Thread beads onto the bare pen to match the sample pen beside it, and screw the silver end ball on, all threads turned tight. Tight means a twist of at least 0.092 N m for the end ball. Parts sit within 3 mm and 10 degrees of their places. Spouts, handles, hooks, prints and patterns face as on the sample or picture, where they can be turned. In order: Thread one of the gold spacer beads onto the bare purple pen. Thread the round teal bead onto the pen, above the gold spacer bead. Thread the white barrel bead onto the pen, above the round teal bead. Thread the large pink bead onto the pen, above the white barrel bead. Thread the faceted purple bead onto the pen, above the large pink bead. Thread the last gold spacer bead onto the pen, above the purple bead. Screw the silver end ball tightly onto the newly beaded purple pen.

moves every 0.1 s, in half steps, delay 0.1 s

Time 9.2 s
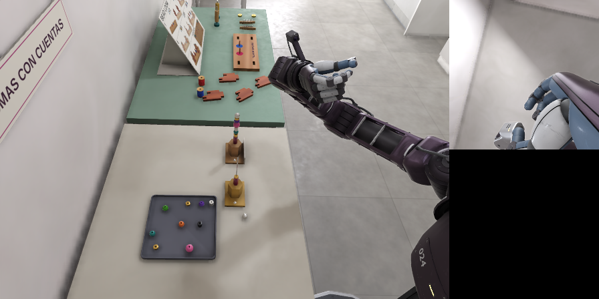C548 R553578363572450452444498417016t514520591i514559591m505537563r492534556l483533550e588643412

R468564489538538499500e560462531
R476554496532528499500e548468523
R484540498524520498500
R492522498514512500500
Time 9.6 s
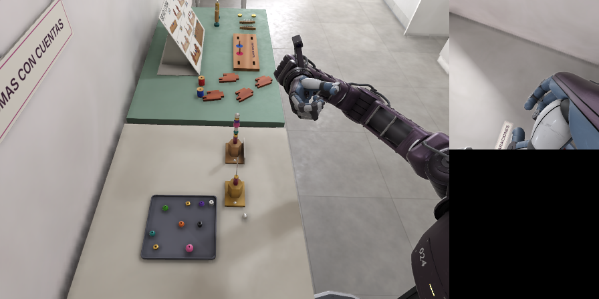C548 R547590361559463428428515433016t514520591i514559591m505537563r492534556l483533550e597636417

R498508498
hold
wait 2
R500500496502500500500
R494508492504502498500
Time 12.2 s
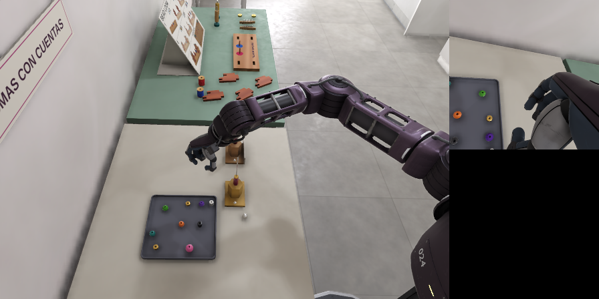C548 R485662384497599484421507560016t514520591i514559591m505537563r492534556l483533550e567619404

R486484522522504508500
R494492510512502504500
hold
hold
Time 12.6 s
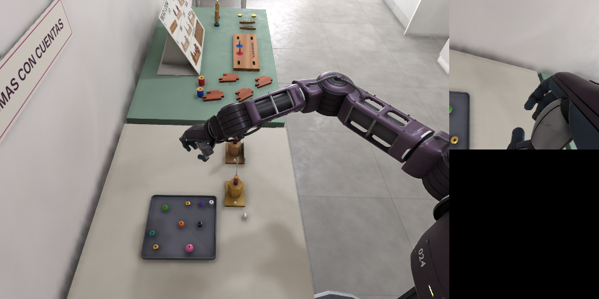C548 R481660389492600498422495562016t514520591i514559591m505537563r492534556l483533550e566618403

hold
R502508494
R500522490500498500500
R496546482
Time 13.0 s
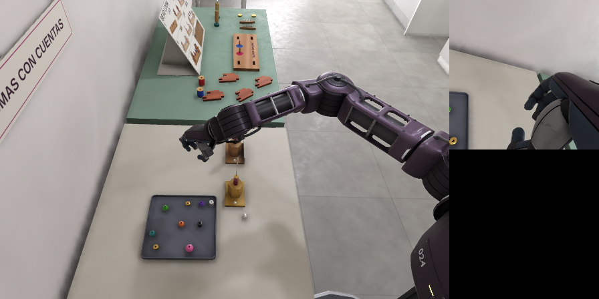C548 R481662389492600498422495562016t514520591i514559591m505537563r492534556l483533550e566619403

R492568476500496500500
R490586470500494500500
R489598466500494500500
R489604464500494500500
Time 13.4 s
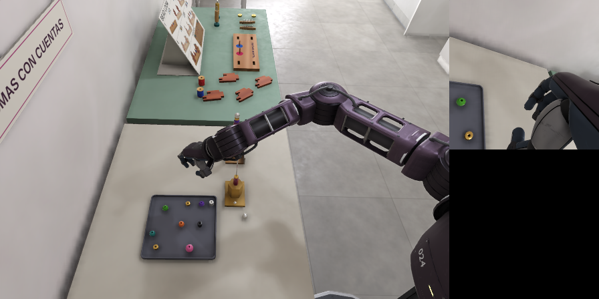C548 R479678383492600498420495559016t514520591i514559591m505537563r492534556l483533550e563626400

R489604466500494502500
R491594468500494502500
R494582472500494502500
R496558480
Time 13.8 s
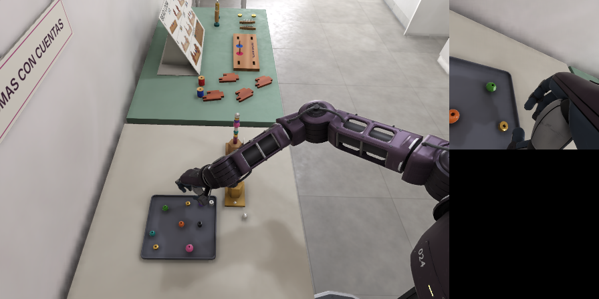C548 R477698377492600497417495556016t514520591i514559591m505537563r492534556l483533550e559636394

R498536486500498500500
R498514492
hold
hold
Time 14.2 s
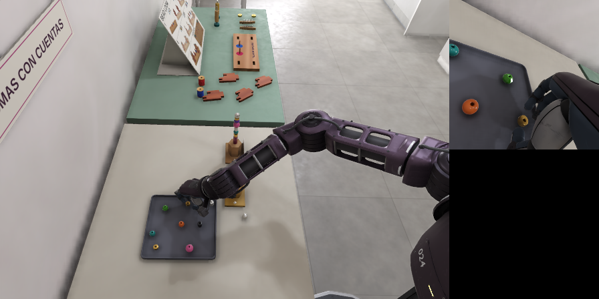C548 R476703376492600497417495555016t514520591i514559591m505537563r492534556l483533550e558639392

R502498498
hold
R502500500
R500500504
R498502506
R496504506
R496506506
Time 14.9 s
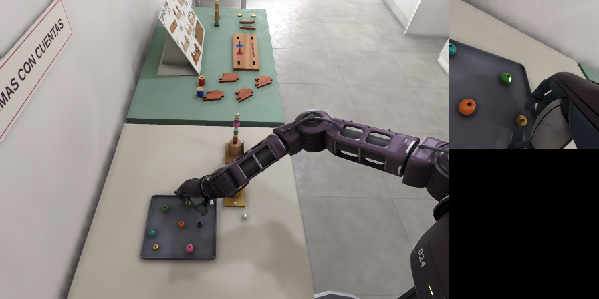C548 R476703377492600497417495555016t514520591i514559591m505537563r492534556l483533550e558639392

R496504508
R498504508
R498506506
R498508504
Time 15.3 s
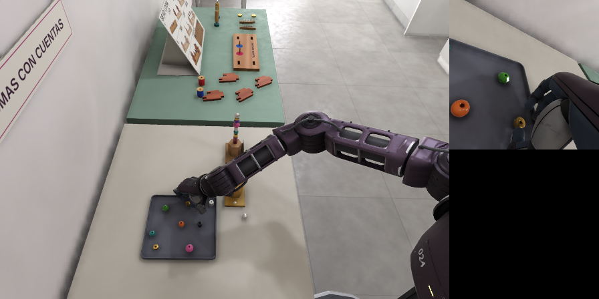C548 R475705379492600497417495555016t514520591i514559591m505537563r492534556l483533550e558640392

R498508504
R498508504
R500508502
R500506500
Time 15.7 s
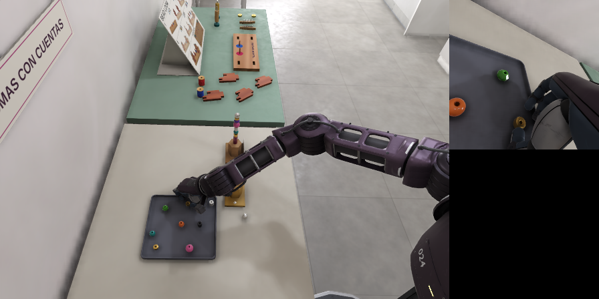C548 R474707380492600497417495555016t514520591i514559591m505537563r492534556l483533550e558641391

R502504500
hold
R502502498
R502502498
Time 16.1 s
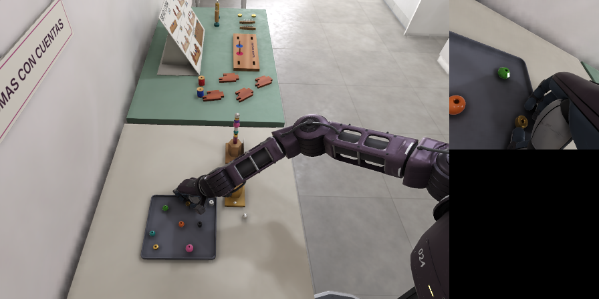C548 R474708380492600497417495555016t514520591i514559591m505537563r492534556l483533550e558641391

R502502498
hold
R500498498
hold
hold
R502500498t501500500
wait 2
R502498496t501502500i500498500
R504496496t501505500i501495500
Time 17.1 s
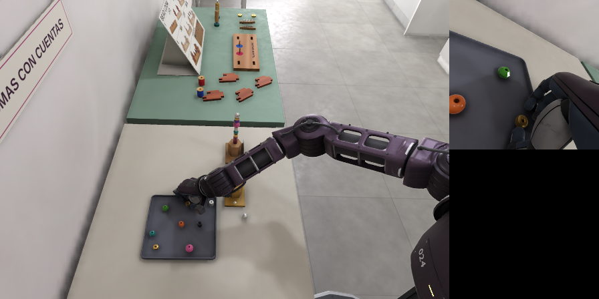C548 R474708380492600497417495555016t514520590i514559591m505537563r492534556l483533550e558641391

hold
Ri500495500
Ri500495500
Rt499502500i500495500
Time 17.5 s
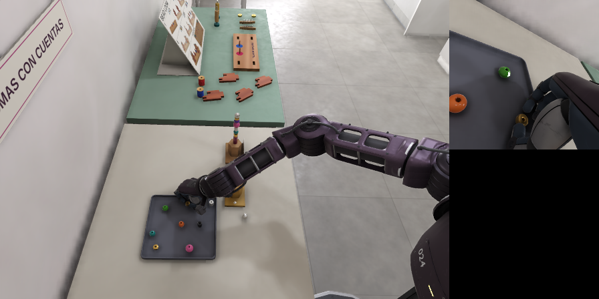C548 R475708380492600497417495555008t515525590i515553592m505537563r492534556l483533550e558641391

Rt499497500i500495500
Ri500495500
Ri501495500
Ri501495500
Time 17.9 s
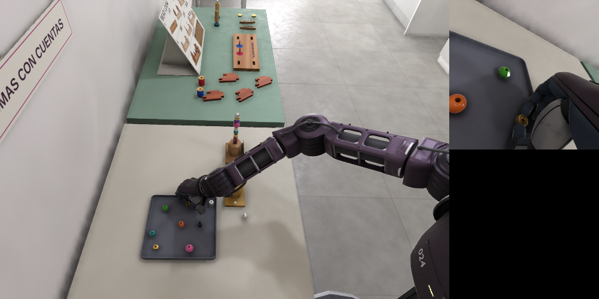C548 R475707380492600497417495555007t514522590i515548592m505537563r492534556l483533550e558641391

Ri500499500
Rt500504499i500498498m500500499r500500499l500500499
R502498496t500505499i500498498m500500497r500500497l500500498
R502494496t501505499i501497498
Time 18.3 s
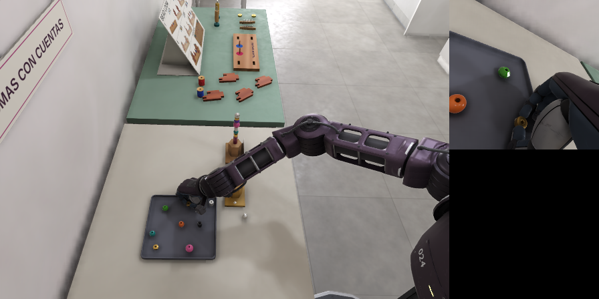C548 R475707380492600497417495555006t514523590i516546592m505537562r492534555l483533550e558641391

R504486498i501496498m500500497l500500498
R508472500m500500497r500500498l500500498
R516448502500502502500t500502498r500500498
R526424506m500500497r500500498l500500498
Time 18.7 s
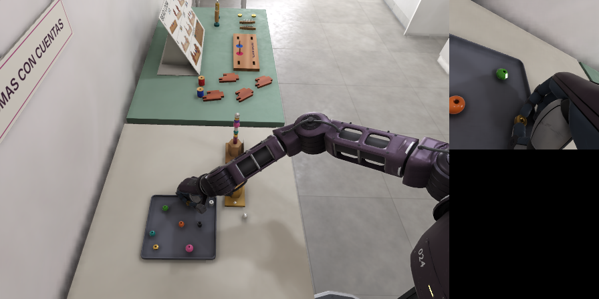C548 R476704380492600497417495555005t515525591i516547592m505537558r492534552l482533547e559638394

R540408511500504500500
R552400513m500500498r500501498l500501498
R560400513500504498500
R564400515500504498500
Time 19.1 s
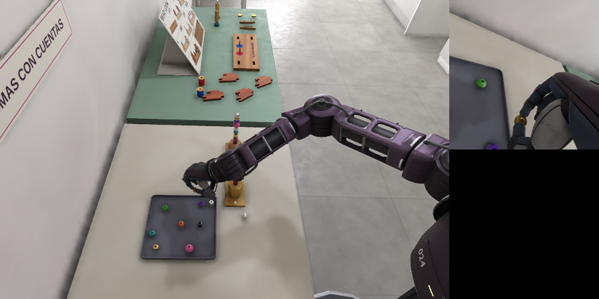C548 R484686383491600497418494557005t515525591i516547592m505537556r492534550l482533545e567629403

R568402517500504498500
R570404519500504500500
R572410519
R576422519500504498500
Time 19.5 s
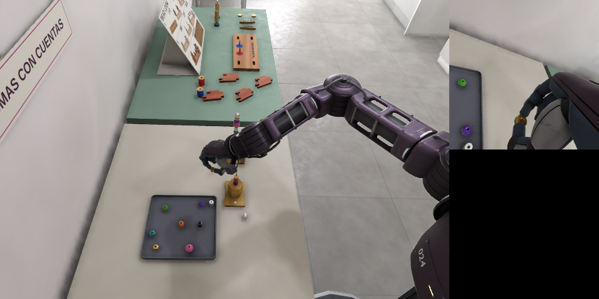C548 R497666387490600498420494560005t515525591i516547592m505537555r492535550l482534545e579621412

R578456521e568444527
R576494519500502498500e570442525
R560514515e554470517
R538518509498502498500
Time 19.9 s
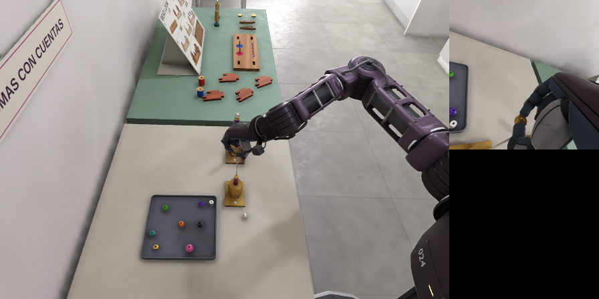C548 R512660391491600498421494561005t515525591i516547592m505537555r492535550l482534545e591612417

R516512504500502498500
hold
hold
hold
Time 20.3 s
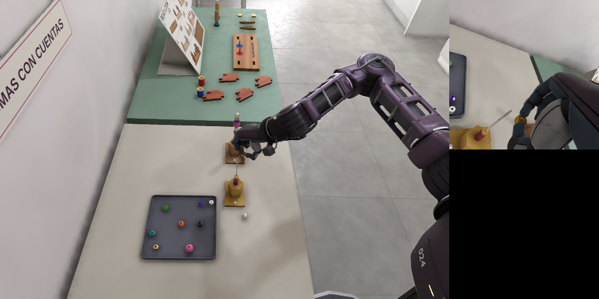C548 R515662392491600498421495562005t515525591i516547592m505537555r492535550l482534545e593613417

hold
hold
R500500498
R498500498
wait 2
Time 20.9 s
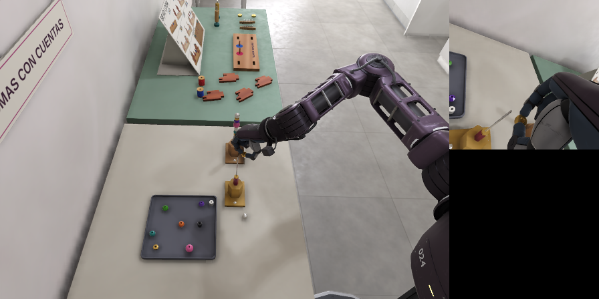C548 R515662392492600498421495562005t515525591i516547592m505537555r492535550l482534545e593613417

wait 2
R498500498
R494500496
R490500494
R490498494
R490498494
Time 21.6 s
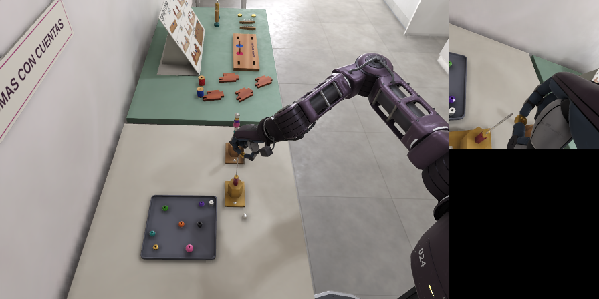C548 R513662391492600498421495562005t515525591i516547592m505537555r492535550l482534545e591613417

R492498496
R492502496t499502499r500501499l500501500
R494504496
R496504496
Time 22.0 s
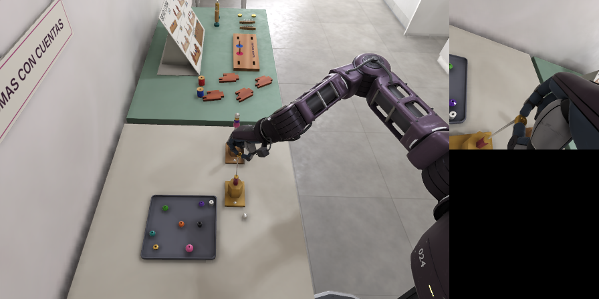C548 R511662391492600498421495562005t515525591i516547592m505537555r492535549l482534544e589613416

R498504496
R500504496
R502506498
R502506498
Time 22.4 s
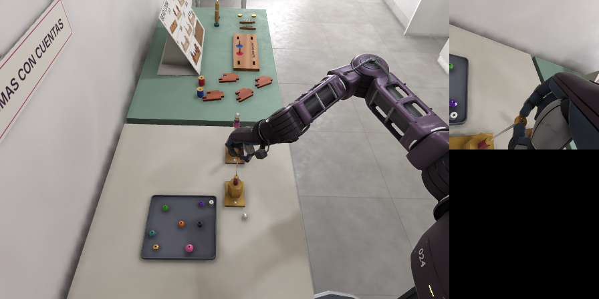C548 R511663391492600498421495562004t514525591i516547592m505537555r492535549l482535544e589613416

hold
hold
R500500496
hold
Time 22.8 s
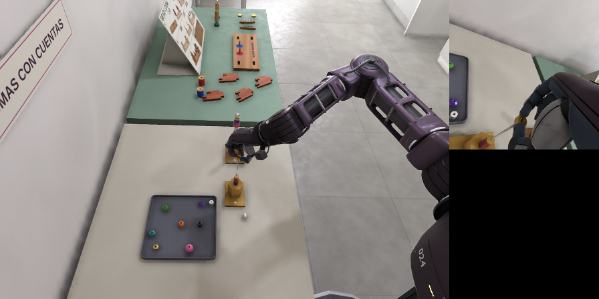C548 R511664391492600498421495562004t514525591i516547592m505537555r492535549l482535544e589613416

hold
hold
R502504500494500504500
R502512500488500510500
R502524500480498516500
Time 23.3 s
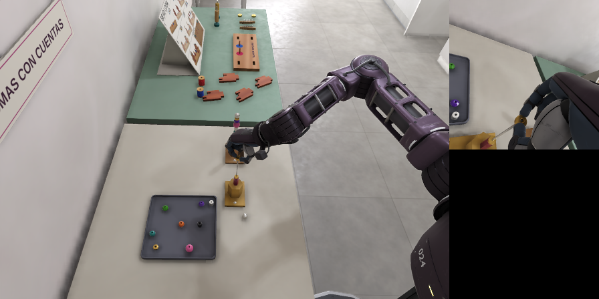C548 R511666391489599494422495562004t514525591i516547592m505537555r492535549l482535544e591614417

R502532500476498522500
R504540500474498522500
R504544500476498518500
R502554498486498512500
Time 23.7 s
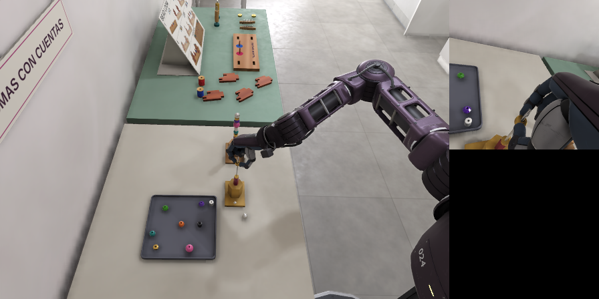C548 R511673391476594477421495561004t514525591i516547592m505537555r492535549l482535544e598620419

R500560498494500506500
R500552496
R500536498
R500518498
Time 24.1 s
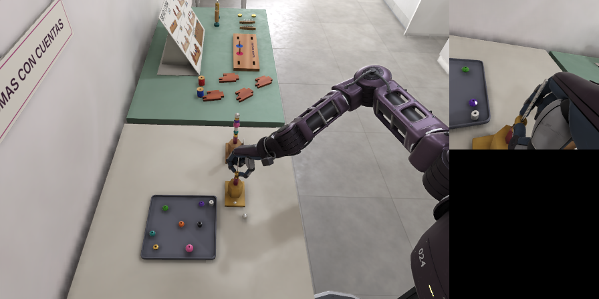C548 R511683390474593474421495562004t514525591i516547592m505537555r492535549l482535544e597623419

hold
hold
hold
Ri500498499
Rt500501500i500499500
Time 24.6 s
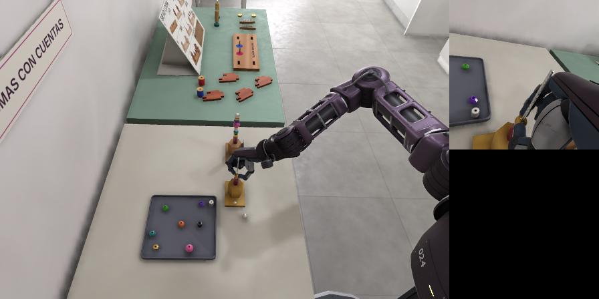C548 R511684390474593474421495562004t514525591i516547592m505537555r492535549l482535544e597623419

Rt500498500i500502500
Rt500495500i500504500
Rt499490500i499514499m500500502r500500501l500500501
Rt499491500i498513499m500500504r500498503
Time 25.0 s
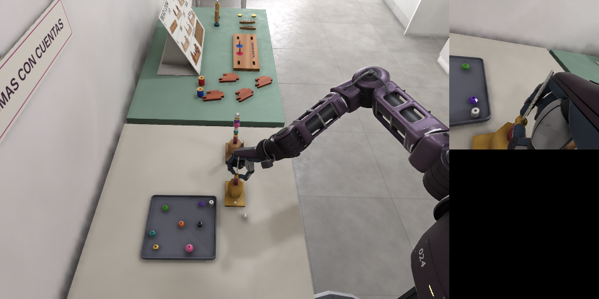C548 R511684390474593474421495562009t514522591i516550592m505537555r492535549l482535544e597623419

Rt500498499i499508499m500500505r500498503l501498503
Ri499502500m500500504r500498503
Rm500500503r500500502l500500502
Rt500501500r500500502l500500502
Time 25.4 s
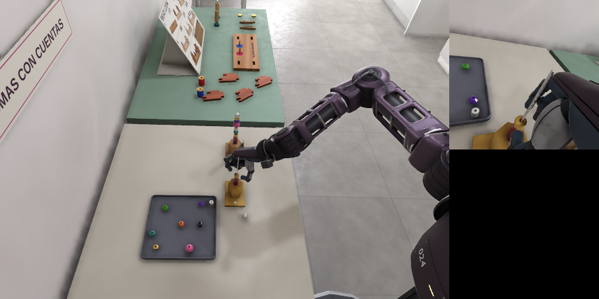C548 R511684390474593475421495562019t514518590i514561592m505537561r492533553l482533547e597623419

R500492498
R502482498500502500500r500500502l500499502
R502460500498506500500
R502434500496508502500
